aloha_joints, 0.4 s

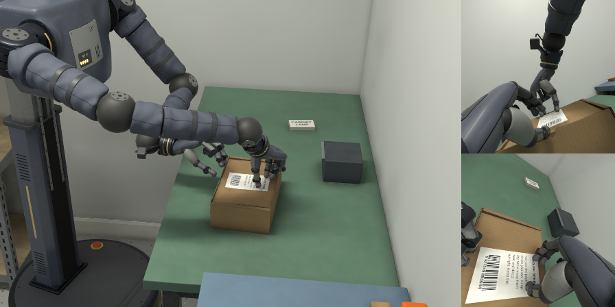R joints 77 12 -92 45 116 -53 -57, 660 -16 894, 1 1 -100, 23 97 1, 38, tips 15 21 124, 24 73 125, 6 73 125, -10 40 66, -21 39 60. L joints 38 13 -88 97 -54 -87 106, 532 -36 911, 83 -8 -55, -56 -19 -81, 24, tips 16 -24 125, 24 -63 126, 6 -64 125, -10 -40 66, -21 -39 59. Torso joints 724. Base. Camera 1111 -1336 1785, -33 80 -50, 92 39 2
[0.662, 0.231, -1.533, 1.687, -0.945, -1.520, 1.846, 0.25, 0.016, -0.024, 0.125, 0.024, -0.063, 0.126, 0.006, -0.064, 0.125, -0.010, -0.040, 0.066, -0.021, -0.039, 0.059, 1.349, 0.211, -1.601, 0.785, 2.018, -0.925, -0.992, 0.39, 0.015, 0.021, 0.124, 0.024, 0.073, 0.125, 0.006, 0.073, 0.125, -0.010, 0.040, 0.066, -0.021, 0.039, 0.060, 0.724, 0.000, 0.000, 0.000]

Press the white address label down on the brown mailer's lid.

[0.659, 0.233, -1.532, 1.690, -0.945, -1.522, 1.844, 0.20, 0.015, -0.029, 0.125, 0.024, -0.063, 0.126, 0.006, -0.064, 0.125, -0.010, -0.040, 0.066, -0.021, -0.039, 0.059, 1.323, 0.201, -1.591, 0.752, 2.027, -0.922, -1.031, 0.40, 0.013, 0.021, 0.125, 0.023, 0.073, 0.126, 0.006, 0.074, 0.125, -0.010, 0.041, 0.066, -0.021, 0.039, 0.060, 0.723, 0.000, 0.000, 0.000]
